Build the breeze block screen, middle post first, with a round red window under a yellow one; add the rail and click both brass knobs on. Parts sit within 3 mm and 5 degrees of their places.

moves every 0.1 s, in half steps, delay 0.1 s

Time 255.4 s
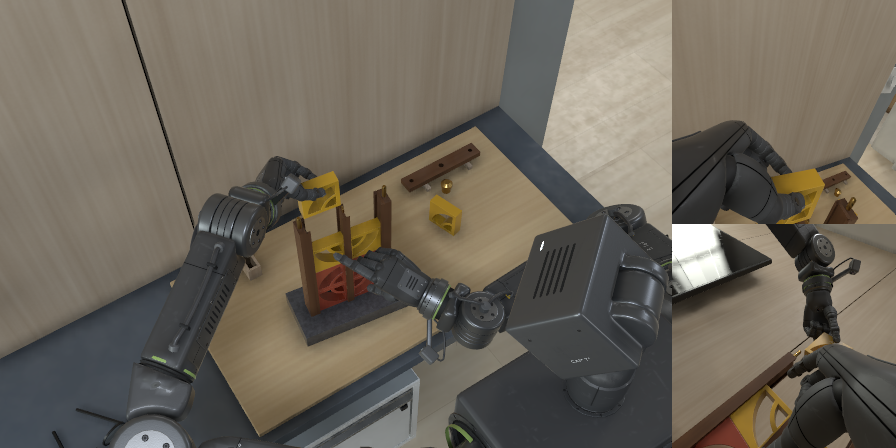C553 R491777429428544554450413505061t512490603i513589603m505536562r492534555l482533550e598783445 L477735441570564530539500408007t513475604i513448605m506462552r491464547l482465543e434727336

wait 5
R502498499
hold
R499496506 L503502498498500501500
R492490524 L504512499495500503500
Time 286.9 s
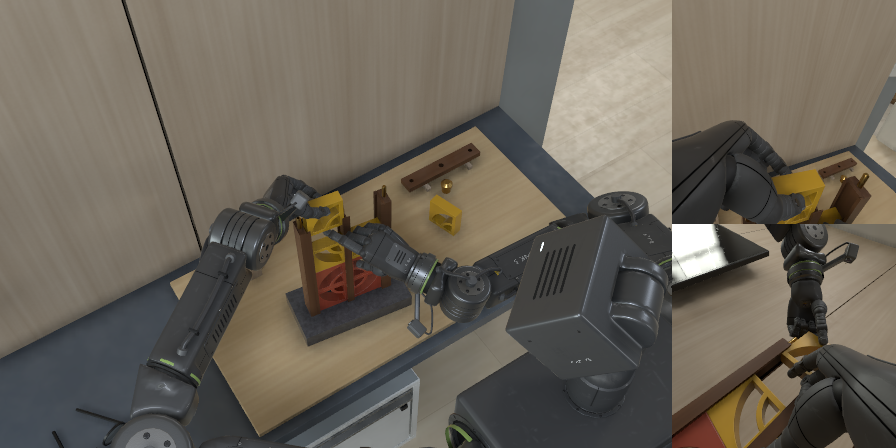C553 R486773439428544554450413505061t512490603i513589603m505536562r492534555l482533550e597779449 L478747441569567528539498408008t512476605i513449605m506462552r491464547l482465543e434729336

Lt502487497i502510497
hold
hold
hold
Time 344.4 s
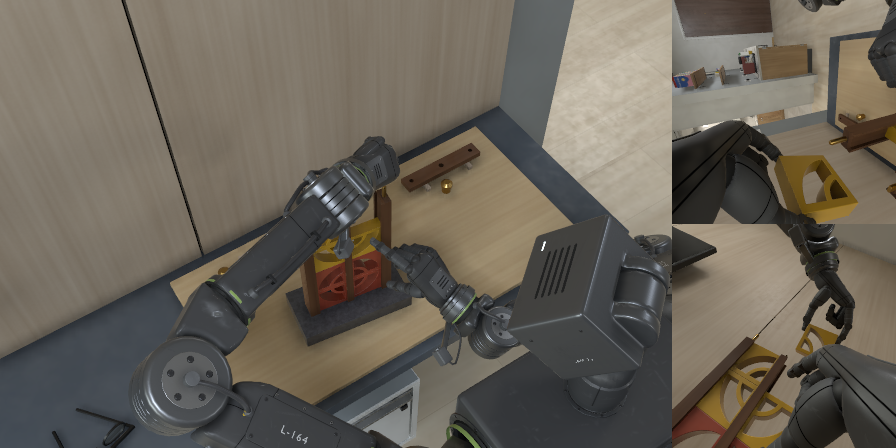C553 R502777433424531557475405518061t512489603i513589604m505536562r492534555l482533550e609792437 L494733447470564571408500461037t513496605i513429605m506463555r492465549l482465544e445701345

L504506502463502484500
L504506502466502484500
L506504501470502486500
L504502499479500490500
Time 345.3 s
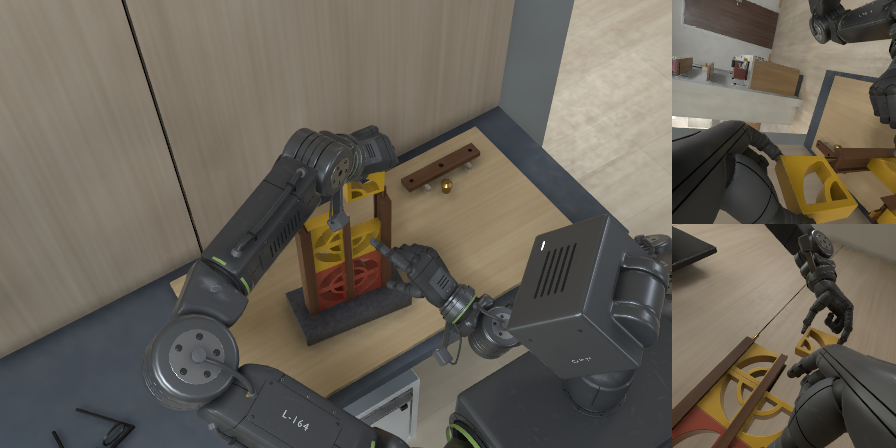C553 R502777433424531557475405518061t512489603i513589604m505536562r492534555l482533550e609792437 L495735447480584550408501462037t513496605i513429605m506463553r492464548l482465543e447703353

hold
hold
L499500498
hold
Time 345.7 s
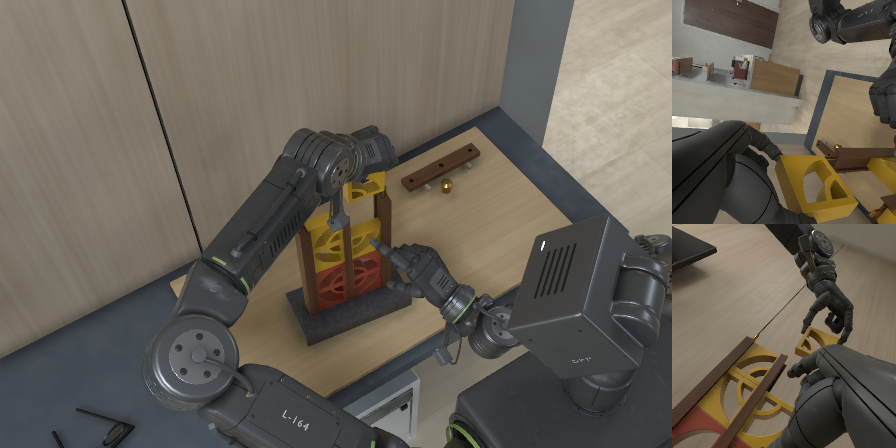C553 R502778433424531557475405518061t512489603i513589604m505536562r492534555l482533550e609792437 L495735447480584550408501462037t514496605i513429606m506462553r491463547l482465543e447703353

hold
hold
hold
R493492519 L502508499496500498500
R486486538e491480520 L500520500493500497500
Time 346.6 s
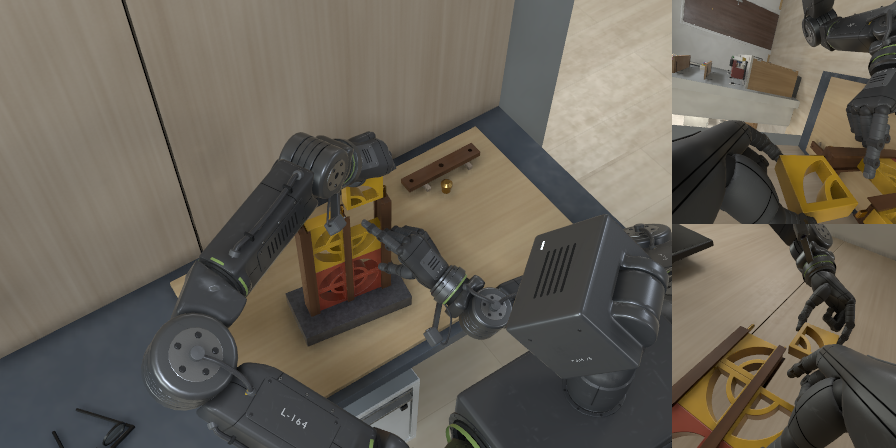C553 R498775442424531557475405518061t512489603i513589604m505536562r492534555l482533550e608789440 L494740448482586547408501462037t514496605i513429606m506462553r491463547l481465543e446705354

L499512496e499500498
L501518497
L501524497
L501530497
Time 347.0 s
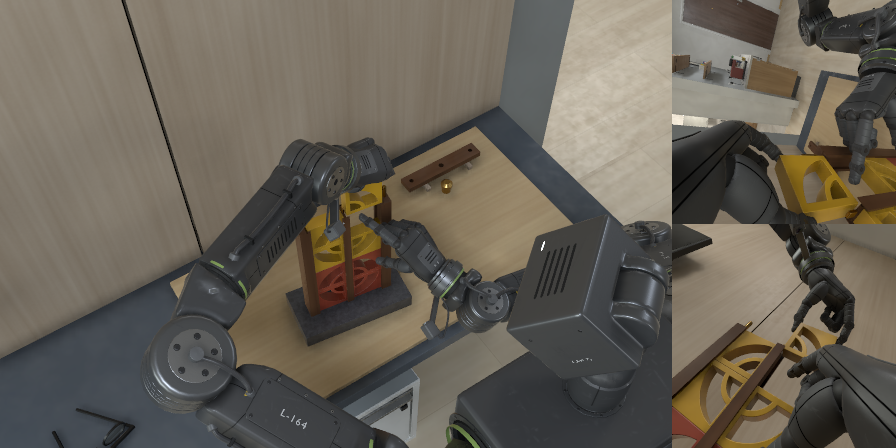C553 R498774443424531557475405518061t512489603i513589604m505536562r492534555l482533550e608788441 L494743447481586548408501462037t514496605i513429606m506462553r491463547l481465543e446705354

L501522497
hold
hold
L503500498
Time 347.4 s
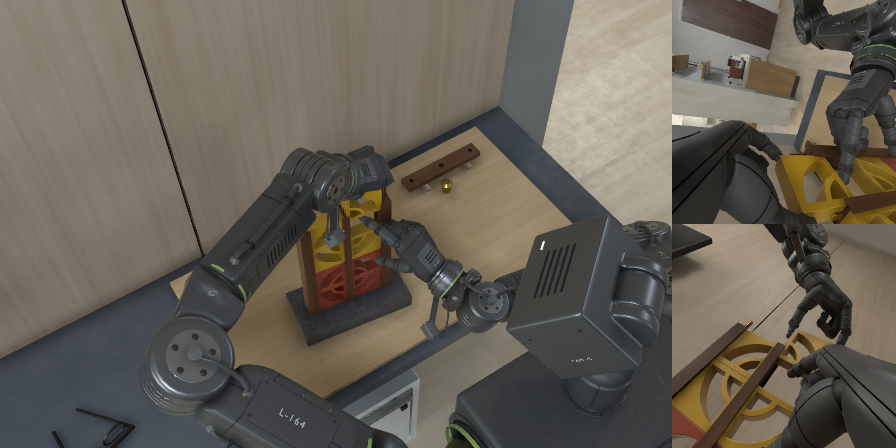C553 R498774443424531557475405518061t512489603i513589604m505536562r492534555l482533550e608788441 L494747447481586548408501462037t514496605i513429606m506462553r491463547l481465543e445707354

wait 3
Lt500485499i500515498
Lt500495500i500505500
Lt500501500i500499500
R502500499 Lt500501500i501499500
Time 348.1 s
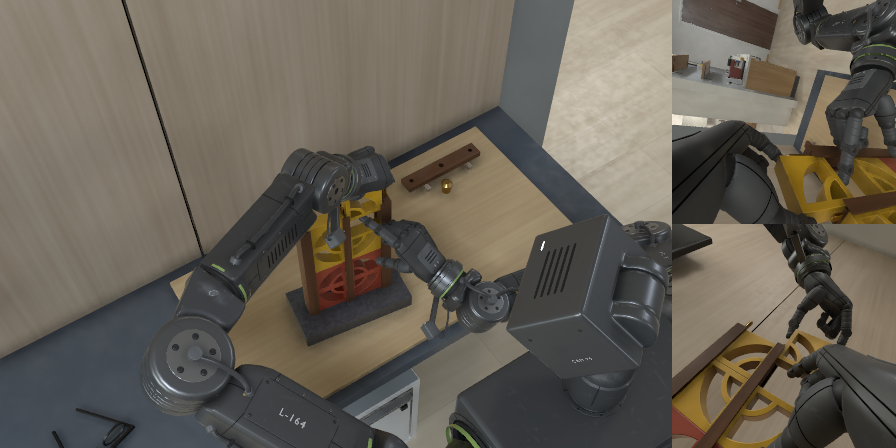C553 R498774443424531557475405518061t512489603i513589604m505536562r492534555l482533550e608788441 L494747447481586547408501462038t514496604i513428605m506462553r491463547l481465543e445707354

Lt500501500i500498500
Lt500502500i500498500
Lt500505500i500493500m500500501r500501501l500500501
Lt499506500i500492500m500501505r500500503l501502502
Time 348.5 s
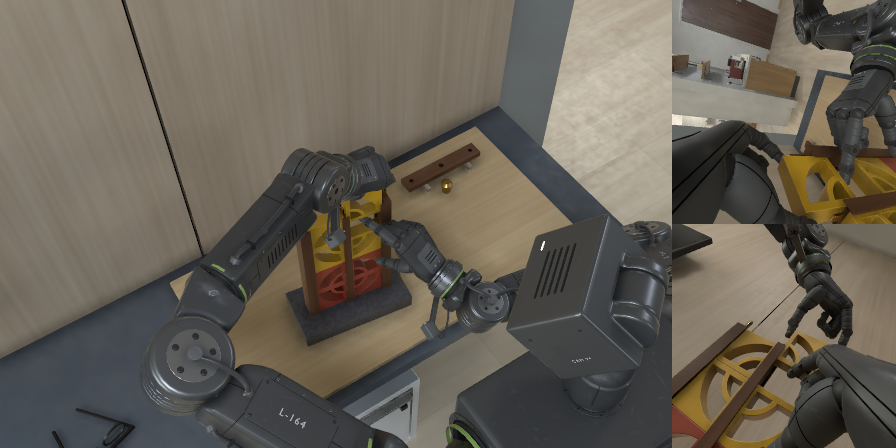C553 R498775443424531557475405518061t512489603i513588604m505536562r492534555l482533550e608788441 L494747447481586547408501462041t514498604i513426605m506462553r491463547l481465543e445707354

Lt499504500r500501504l500501503
Lm500500505r500502506
Ri500502499 Lm500500505l501500505
L502498499r500500502
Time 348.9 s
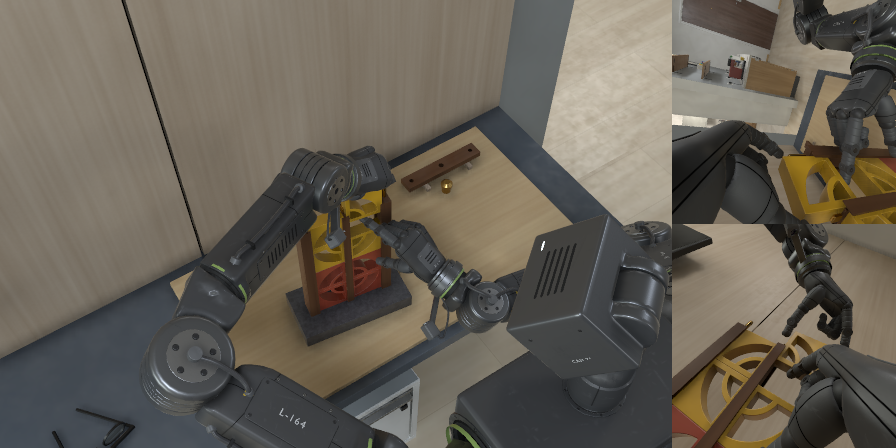C553 R498775443424531557475405518060t512489603i513588604m505536562r492534555l482533550e608788441 L494747447481586547408501462051t513504604i513418605m506463558r491465551l481467545e445707354

R501502497 L501492497m500501503r500500502
R501518497 L501466494500498500500
R502536496 L500442493499496498500t500497500i500503500l500500501
R505538490 L491442497494484494500t500491500i500509500
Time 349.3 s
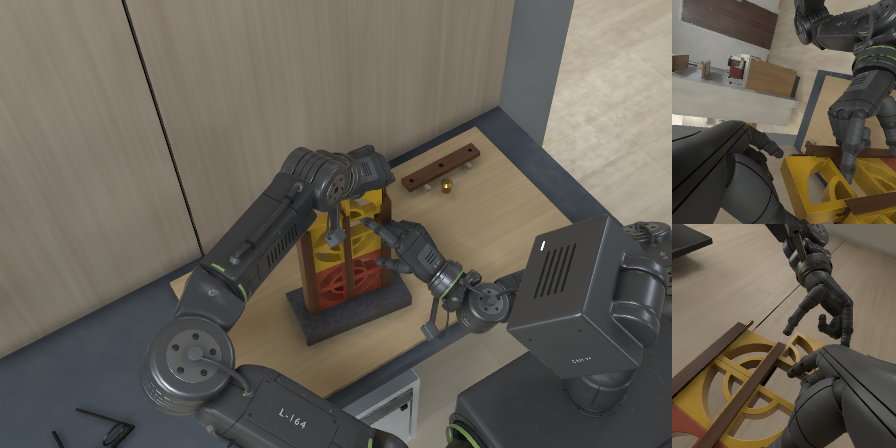C553 R497775443424531557475405518061t512489603i513589604m505536562r492534555l482533550e608789441 L494745447481586547408501462050t513504604i513418605m506464562r491466555l482467549e445706354

R510528482 L477462505488472489500t500488500i500512500e513474498
R514510470 L464484511484462487500t500489500i500511500
R521498462499502498500t500507501i499492502e507506493 L458498516482458483500t500497500i500502500
R543498467491502497500t500513501i500486502e526500495 L456504517484458482500t500495500i500505500m500500499l500500499
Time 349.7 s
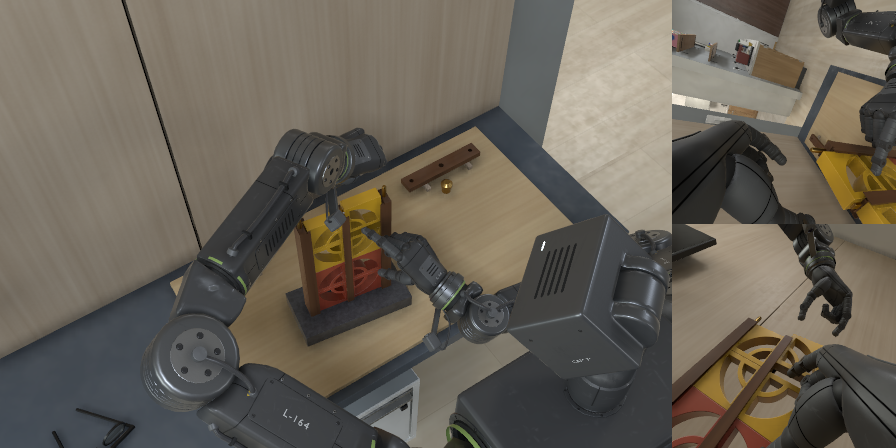C553 R499781441424531557475405518061t512489603i513589604m505536562r492534555l482533550e609791438 L491738447480590540413503450033t513493605i513430606m506464562r491466555l482467550e447702353

R566510483480504491500t500515501i500483501e553492497 L456506517485456481500t500501500i500502500m499500500l500501500
R585532514471506488500t500513500i500488500e582480497 L456508517487456480500t500497500i499504500
R594548541464508485500t500512500i500490500e597466499 L456506517489456479500t500496500i499503500m500500501
R596560559461510485500t500506500i500496500m500500499e603452500 L456508517490458478500
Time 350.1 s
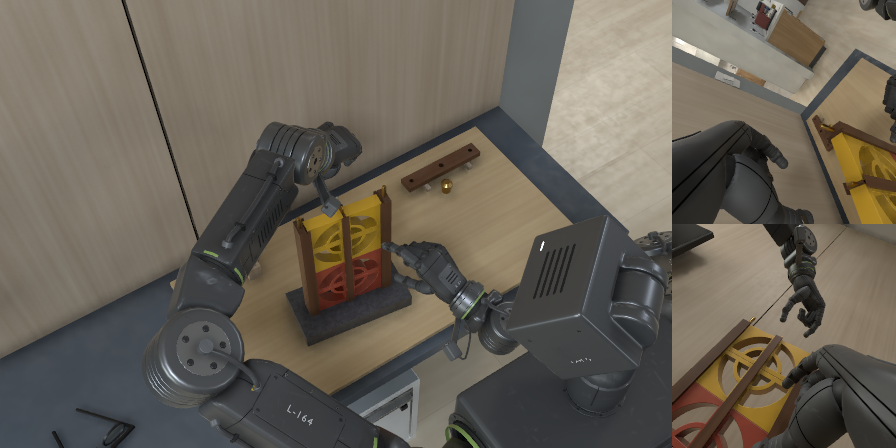C553 R508782437426539555472408527036t513505604i513572605m505536562r492534555l482533550e616790438 L483739450482595526429506430029t513490605i513433606m505464562r491466555l482468550e448701354

R594564568460510483500t500502500m500500501 L455512515490458478500t500495499i501506499m501500500l500499500
R591562574457510482500i500498500m500500501 L451516513493458478500t500499500i501500500
R587556582457508482500t500503500i500496500m500500499r500500499l500500499 L450520511492456477500i500499500
R576548591456506483500t500499500i500499500m500501500r500500501l500500501 L448526508492456477500m499500500
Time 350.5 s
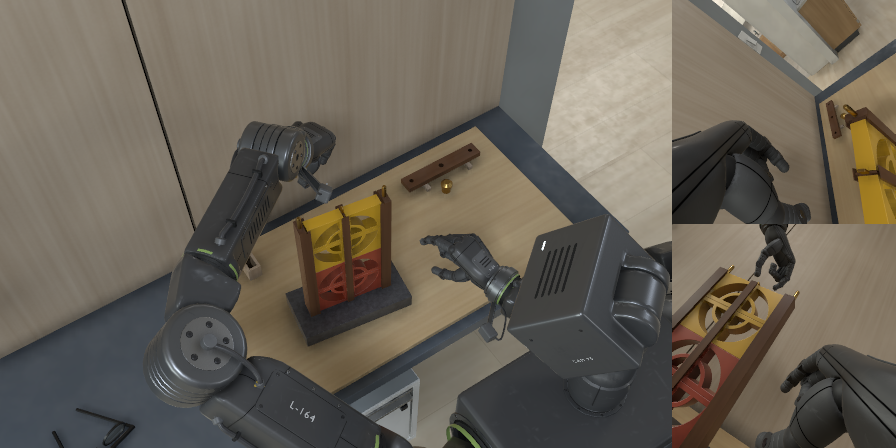C553 R522792447432555549467418546028t513511604i513567605m505536562r492534555l482533550e634781437 L477741452489598518447509416021t513485604i513438605m506464562r491466555l482467550e448701354

R567540599456504483500t500504500i500496500m500500499r500500499l500500499 L447532506494458476500
R554532613455502486500t500501500i500501500m500500501r500500501l500500501e542420513 L444538503494458476500e493510497
R544524619455500486500i500501500 L442544502495458474500e491514497
R532512630455498486500 L440552499495458474500e490516495
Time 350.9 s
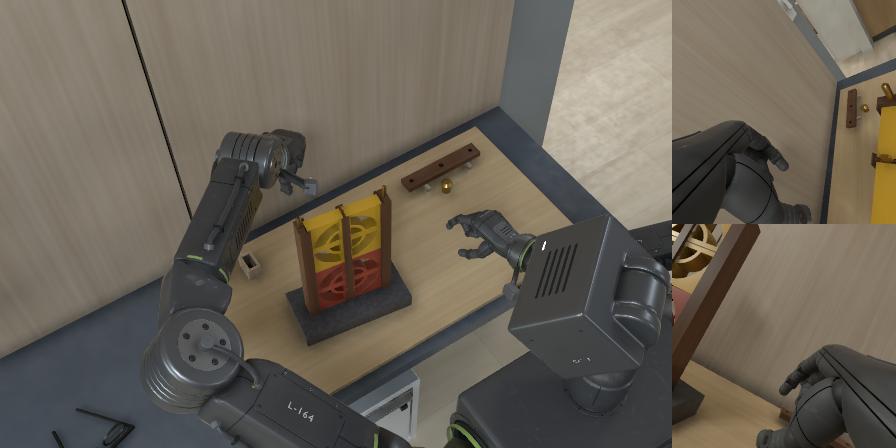C553 R536802464440574532460439568024t513513604i513564605m505537562r492534555l482533549e645768438 L467747454501599511474511404023t513486605i513436605m505464562r491466555l482467550e447703354

R522502633456496488500 L438558497496460472500
R513494637456496491500 L436566494496460472500e477540494
R506490634457494492500 L438568493497462473500e476546492
R502488613465496494500 L447560492499466477500
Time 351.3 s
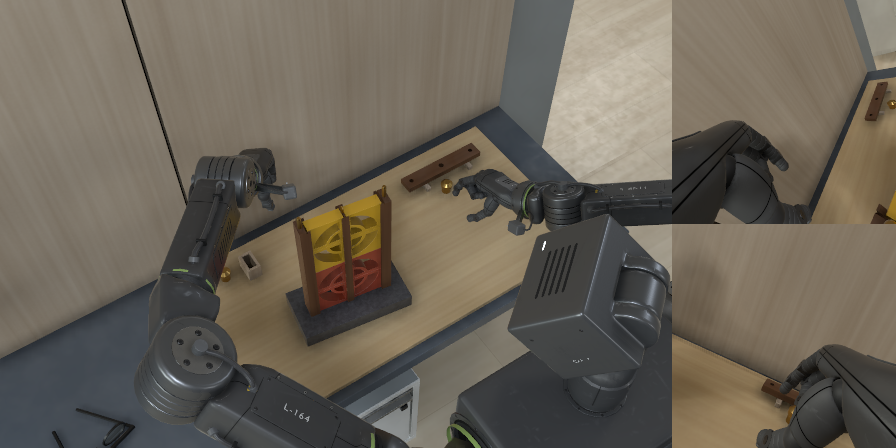C553 R540805486446584510455462580025t513513604i513565605m505537562r492534556l482533550e644758443 L457756454514598510500511401024t513486605i513436605m505464562r491466555l482467550e445707352

R500486588473496496500 L457548492500474481500
R500486569479498497500 L466538491500480486500
R504488564482500495500 L471534492501482487500
R504490579481500493500 L466542491500480486500e485538495
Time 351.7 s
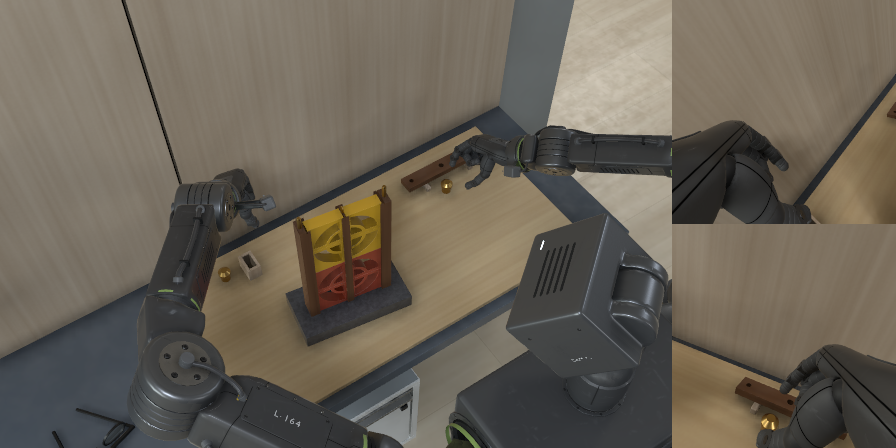C553 R540804502448585492451478584025t513513604i513565605m505537563r492534556l482533550e636746450 L449765453525596513518508402024t513486605i513436605m505464562r491466555l482467550e441713351

R503490603473498491500 L456558491501474480500
R497500602468494495500 L443572489504466473500
R490520576472492497500 L435580488506462472500
R487532539481494500500 L434582486508460471500
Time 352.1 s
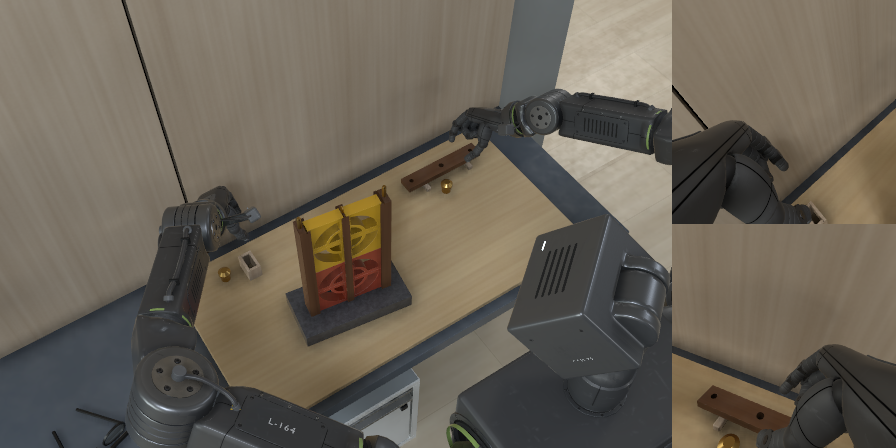C553 R541803518453586480450493586025t513513604i513565605m505537563r492534556l482533550e624746455 L443774452533593517532506406024t513486605i513436605m505464562r491466555l482467550e439719349

R490528514 L434582483509460470500
R497514502497500499500 L437582484512460471500
R501504497 L435584485513460472500
L438580485514462474500
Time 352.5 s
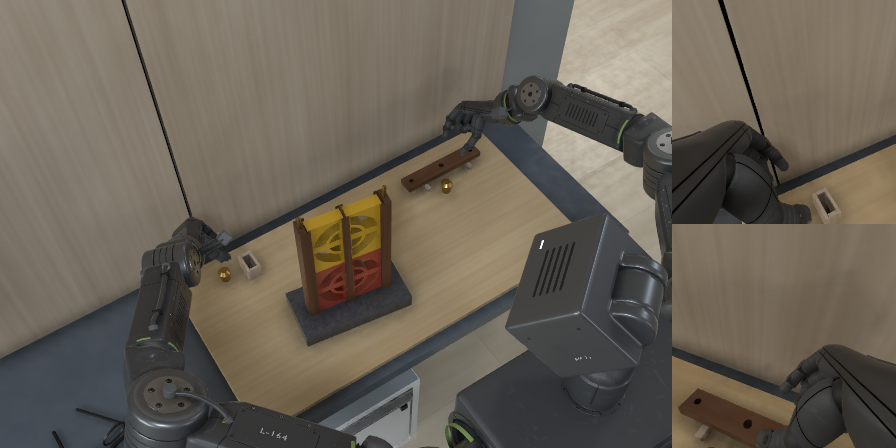C553 R539807523453584471448500585025t513513604i513565605m505537563r492534556l482533550e614752457 L432788451543585531554503416024t513486605i513436605m505464562r491466555l482467550e436729347

L442574488514466477500
L455558489511472483500
L473536491506482491500
hold
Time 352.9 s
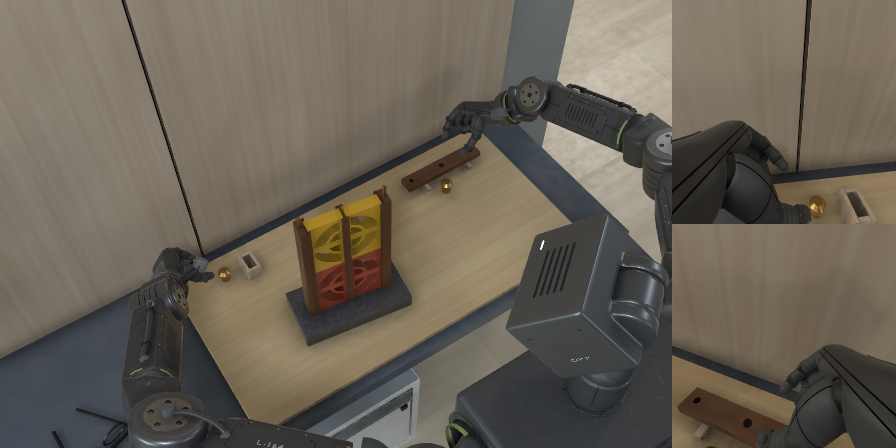C553 R539807523454584472448500585025t513513604i513565605m505537563r492534556l482533550e614752457 L422801450547576546570500428024t513486605i513436605m505464562r491466555l482467550e435740345

hold
hold
hold
hold
hold
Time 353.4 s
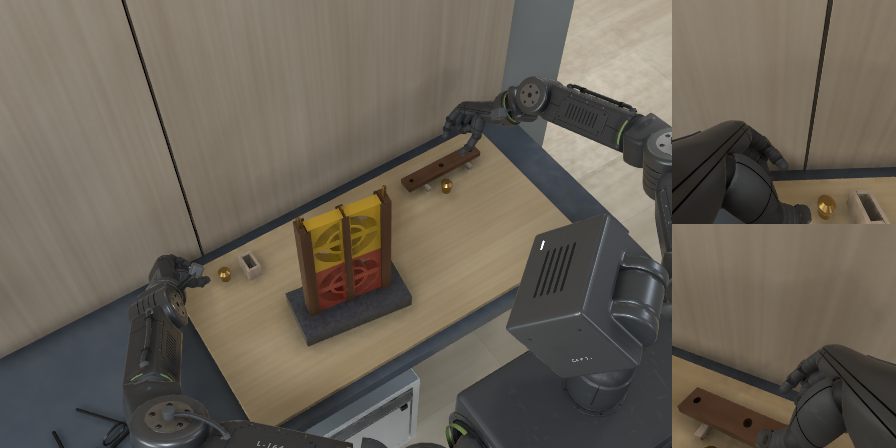C553 R539807523454584472448500585025t513513604i513565605m505537563r492534556l482533550e614752457 L420803449546575548573500431024t513486605i513436605m505464562r491466555l482467550e435741345

L504496499
R499496496
hold
hold
hold
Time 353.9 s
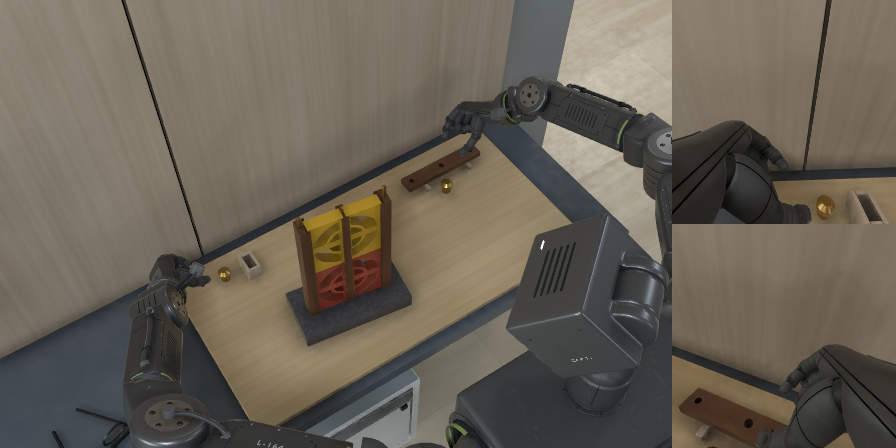C553 R539807523454584472448500585025t513513604i513565605m505537563r492534556l482533550e614752457 L420802449546575548573500431024t513486605i513436605m505464562r491466555l482467550e435740345

R493516490
R486532485t500501500i500499500
R477548479
R475550480t500503500i500497500
R477548479t500505500i500495500
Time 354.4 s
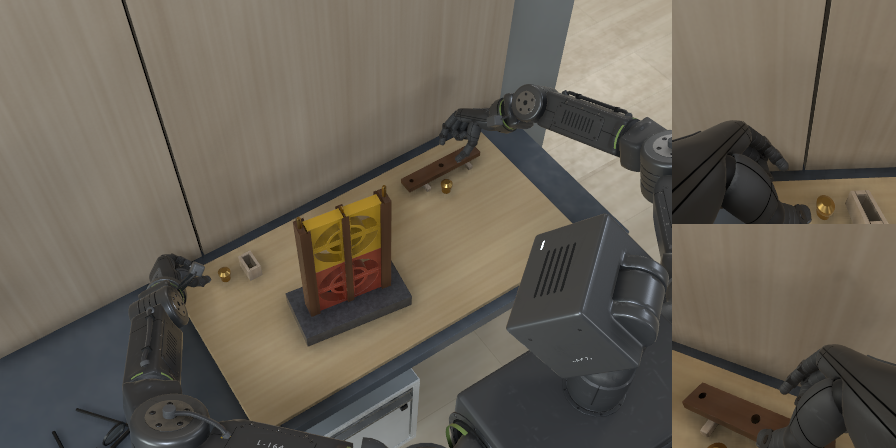C553 R538810522454584471448500585025t513513604i513565605m505537563r492534556l482533550e613754457 L420802449546575548573500431024t513486605i513436605m505464562r491466555l482467550e435740346

R480538484i500495500
R488524489t500504500i500495500
Rt500504500i500495500
Rt500504500i500495500
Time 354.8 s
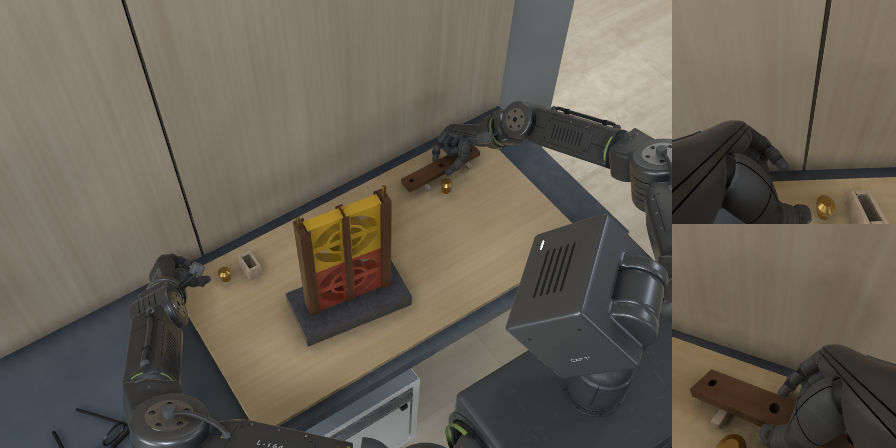C553 R534818519454584472448500585018t513518605i513560605m505537562r492534556l482533550e611758456 L420802449546575548573500431024t513486605i513436605m505464562r491466555l482467550e435740346

Rt500503499i500496499r500500499 L503498498
Rt500509498i501491498m500500498r500500498l501500498
Rt501515496i502486496m500500497r500500497
Ri502486496l501500498
Rt501516496i502485495m500500497r500500498l501500498
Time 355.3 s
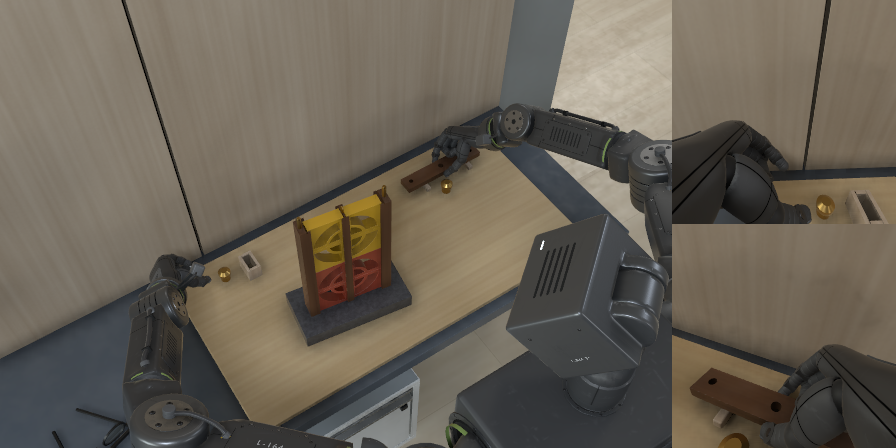C553 R533819519454584472448500585015t513520604i513558605m505537561r492534554l482533549e610758456 L420802449546575548573500431024t513486605i513436605m505464562r491466555l482467550e435740346

R499482496r500500498
R498452494i502485496m500500497r500500498l500500498e508466509
R485422484500502500500
R464402464500504500500m500500497r500500498l500500498
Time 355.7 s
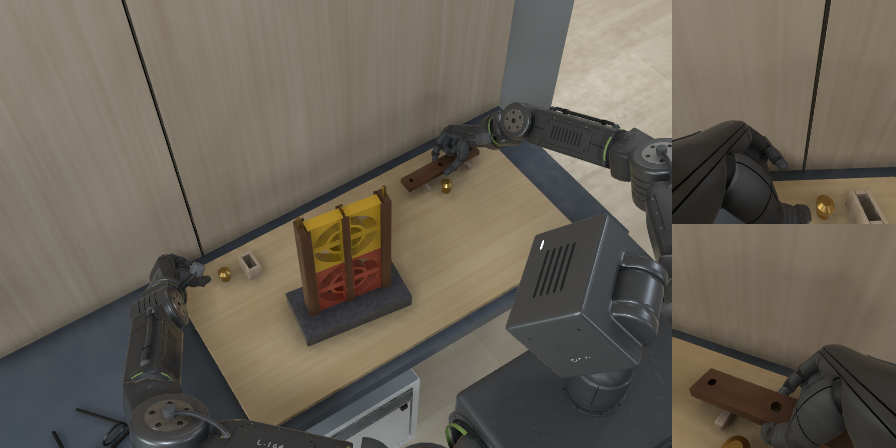C553 R533817518454584472448500585015t513520604i513557605m505537558r492533552l483533547e611757457 L420802449546575548573500431024t513486605i513436605m505464562r491466555l482467550e435740345

R445396445
R432396432500504500500m500500498r500500498l500500498
R425398425500506500500e481394503
R423400422t502515496m500501498r500501498l500501499e469394501 Le498500504
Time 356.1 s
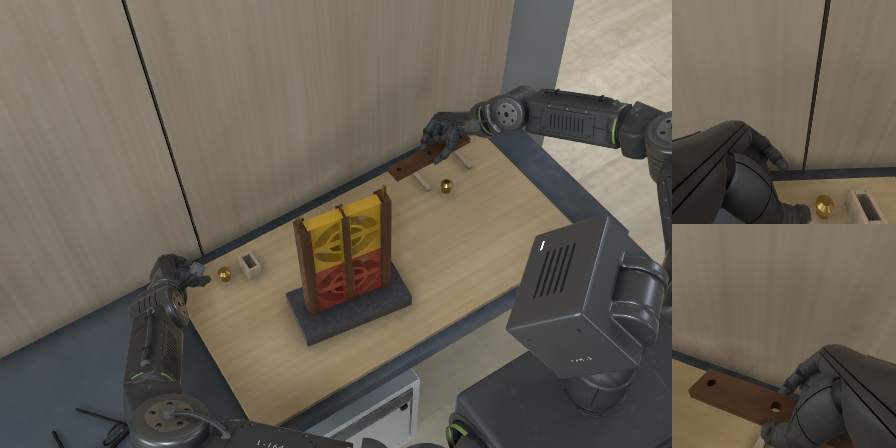C553 R525801511453584473450500586015t512520604i513557605m505537555r492533550l482533545e614742458 L420802449546575548573500431024t513486605i513436605m505464562r491466555l482467550e435740345

R426400419498506501500e466402496
R429400417498506501500e471422492
R433402412498506501500
R437404407498506501500r499501499l500501499
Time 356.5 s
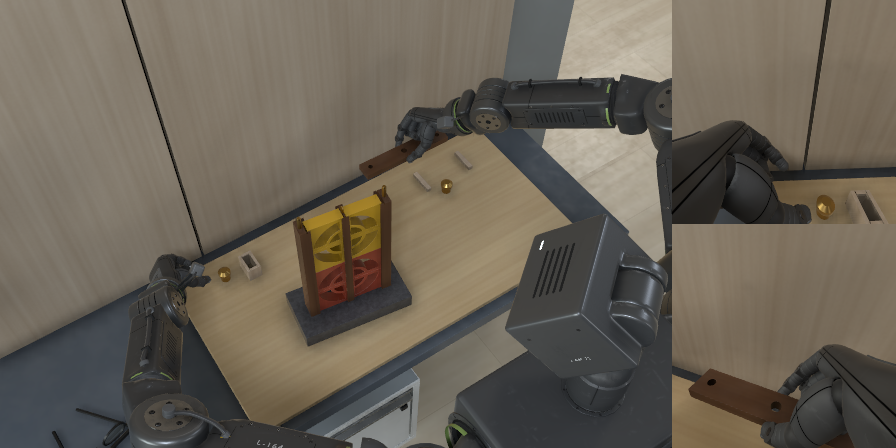C553 R512784499452584474452500588015t513520604i513557605m505538553r492534548l482534544e610725458 L420802449546575548573500431024t513486605i513436605m505464562r491466555l482467550e435740346

R441406402500506500500
R444408400500506500500
R448410395e467436479
R453412392498504501500e468436476
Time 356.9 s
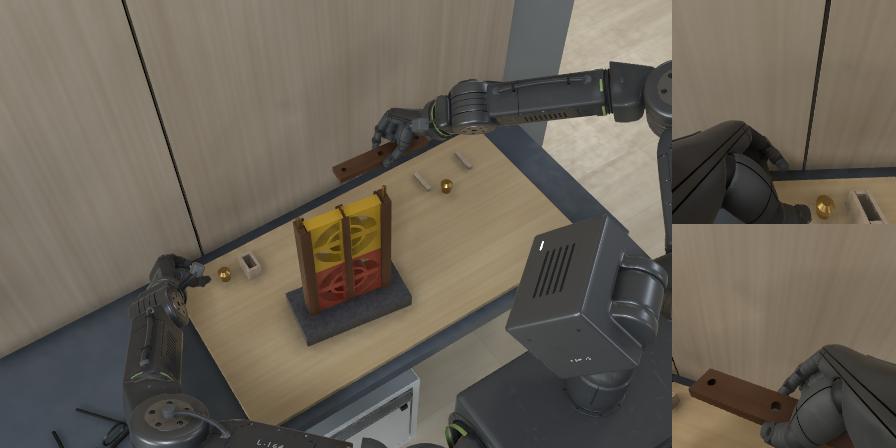C553 R502768483451584476456500590015t513520604i513557605m505538553r491535547l482535543e606714455 L420802449546575548573500431024t513486605i513436605m505464562r491466555l482467550e435740346

R458414389498504501500e465436472
R462414386498504501500e464440471
R463416385500504500500e462440467
R465420387500504500500e457442463
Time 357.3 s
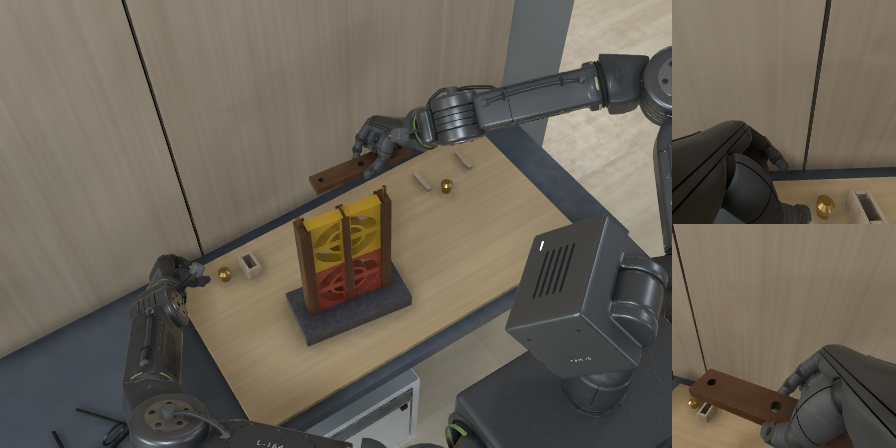C553 R494754465450584477458500591015t513520604i513557605m505538553r491535547l482535543e600703451 L420802449546575548573500431024t513486605i513436605m505464562r491466555l482467550e435740346

R468444399e457452466
R472482420
R481510448
R491516475
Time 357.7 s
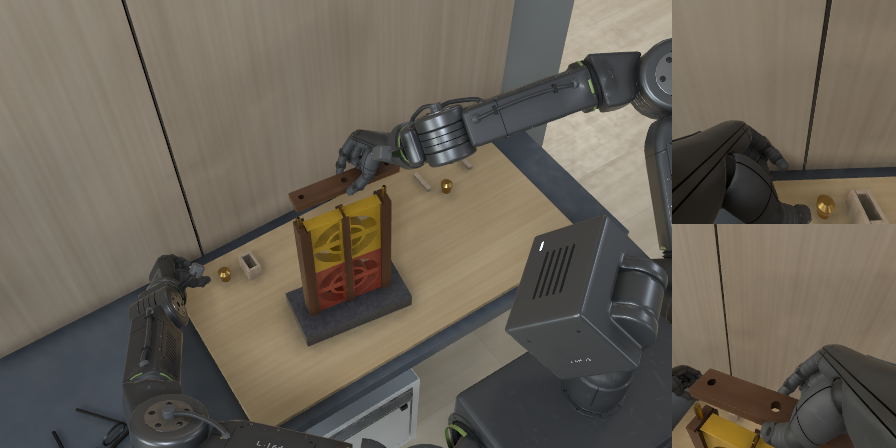C553 R488744448450584479460500592015t513520604i513557605m505538553r491535547l482535543e594695445 L420802449546575548573500431024t513486605i513436605m505464562r491466555l482467550e435740346

R499508491
hold
hold
hold
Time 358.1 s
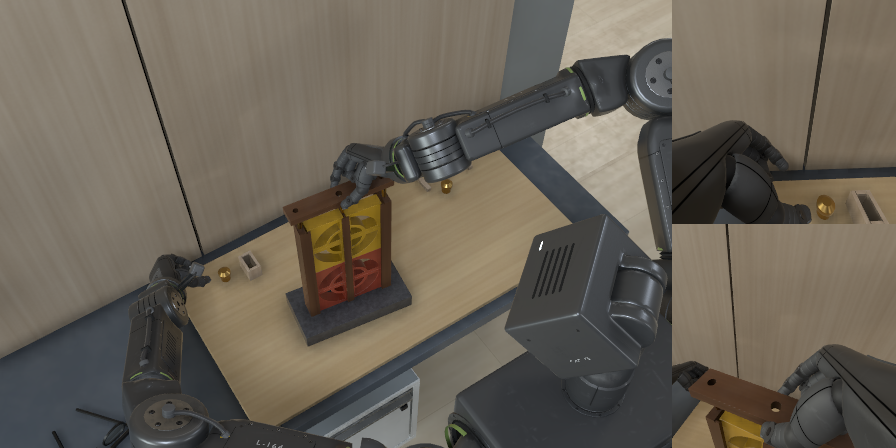C553 R486746445450584478460500592015t513520604i513557605m505538553r491535547l482535543e591694445 L420802449546575548573500431024t513486605i513436605m505464562r491466555l482467550e435740346

hold
hold
R503500501t503515496r500501500
R506500501
hold
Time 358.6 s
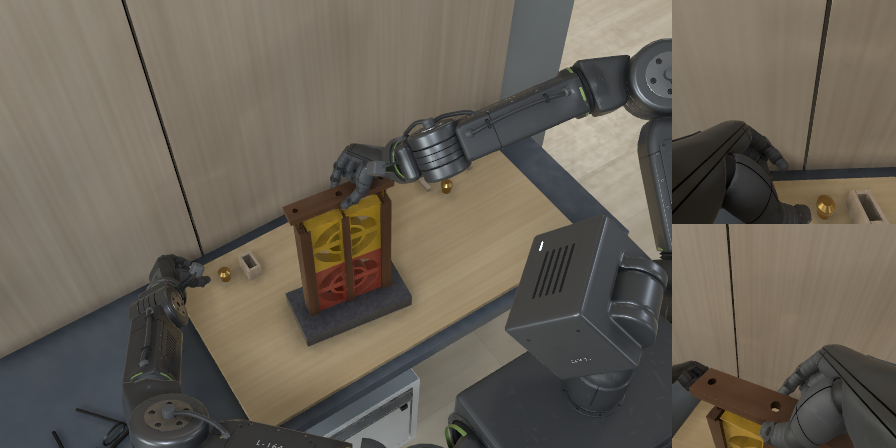C553 R486746445450584478460500592015t514520604i513557605m505538553r491535547l482535543e591695445 L420802449546575548573500431024t513486605i513436605m505464562r491466555l482467550e435740346

hold
hold
hold
R503500501493502497500
R503500501490500495500
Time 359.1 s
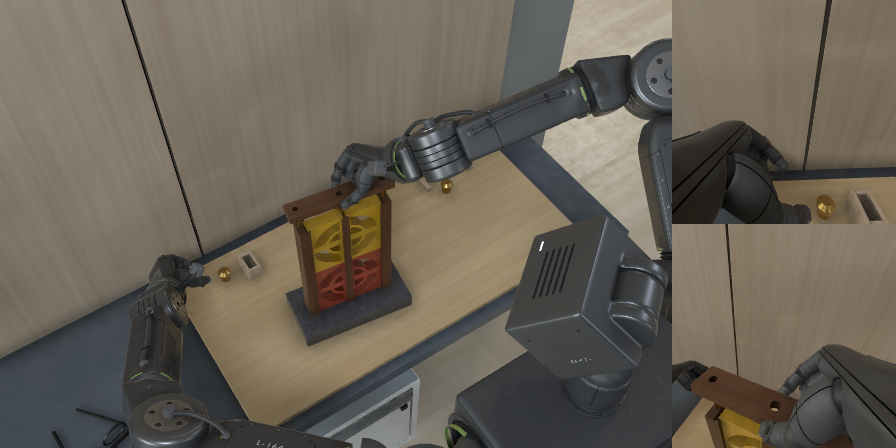C553 R486746445450584478460500592015t514520604i513557605m505538553r491536547l482535543e592695445 L420802449546575548573500431024t513486605i513436605m505464562r491466555l482467550e435740346

R503502501487500494500
R503502501485498495500
R503502501484500494500
R501500502484500494500
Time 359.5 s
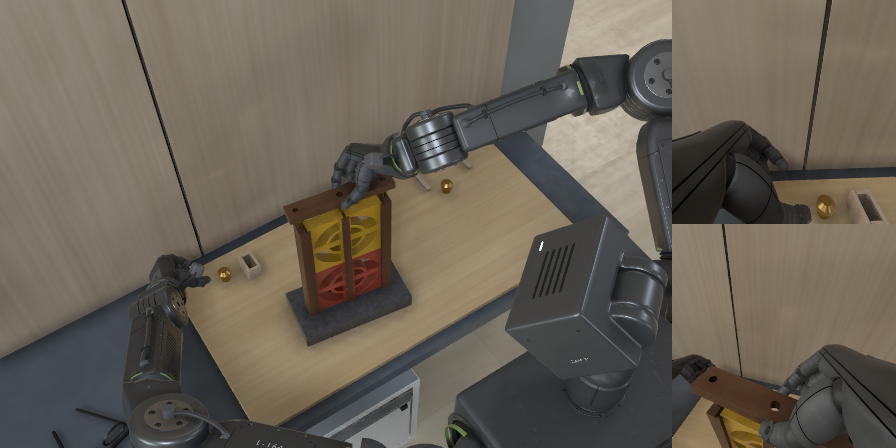C553 R486747445453584472460508591015t514520604i513557605m505538553r491536547l482535543e591696445 L420802449546575548573500431024t513486605i513436605m505464562r491466555l482467550e435740346

R503502501484500494500t500515496
R503502501484498494500
R503502501484498494500
R501502502484500494500
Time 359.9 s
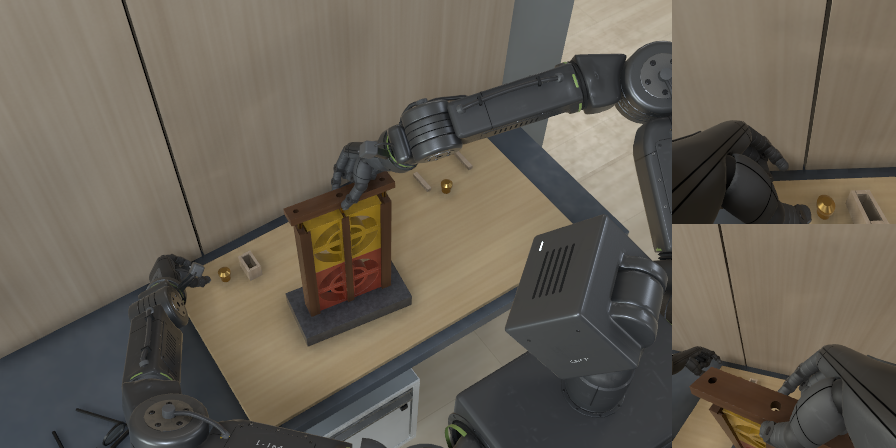C553 R486747445456582464460519590015t513520604i513557605m505538553r491536547l482535543e591698447 L420802449546575548573500431024t513486605i513436605m505464562r491466555l482467550e435740346

R503502501484500494500
R503502501484500494500
R503502501484498494500e492510505
R503502501484498494500
